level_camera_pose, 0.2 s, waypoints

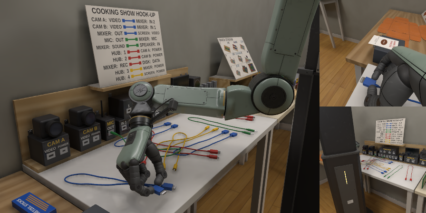R -14 378 569, 41 88 -24, -58 5 -81, 5, tips 22 38 128, 24 72 131, 8 53 76, -13 51 67. Base. Camera 426, 0 27 96, 100 1 0
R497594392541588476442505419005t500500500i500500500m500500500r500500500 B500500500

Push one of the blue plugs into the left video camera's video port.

R496594392540588475438505422000t504524487i505477485
